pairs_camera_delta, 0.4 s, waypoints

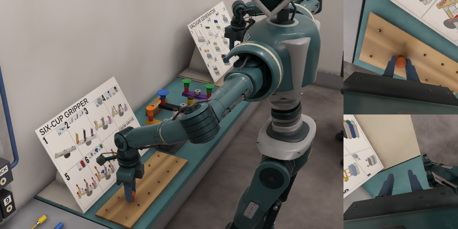R 291 -272 2158, 1 86 51, 79 30 -53, 39. L -131 253 1531, 1 87 50, 23 -49 84, 27. Base. Camera 1027, 0 -86 -50

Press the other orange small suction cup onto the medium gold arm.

R: position x=+0 y=+0 z=+0 | L: position x=+2 y=-20 z=-7 rotation rx=+0.0 ry=-0.2 rz=-0.1 grip=-1
